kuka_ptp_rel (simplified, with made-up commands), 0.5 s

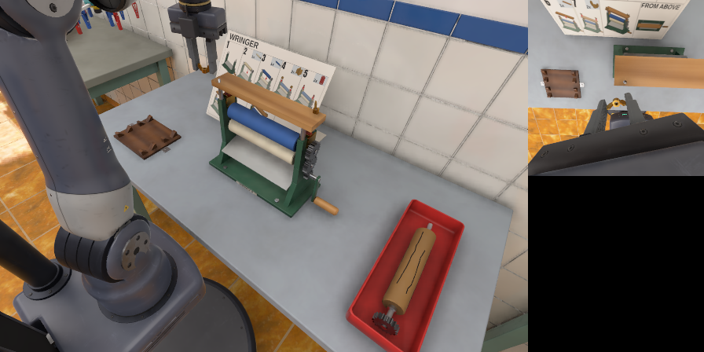R joints -22 16 70 0 94 3, 443 152 315, 0 0 -100, 33 -95 0, 33. Torso joints 393. Camera 42 -352 607, 54 43 -73, 63 -77 2

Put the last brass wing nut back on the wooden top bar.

PTP_REL {A1 2.97, A2 2.70, A3 -3.96, A4 0.19, A5 1.34, A6 -2.18}
GRIP(0.0)
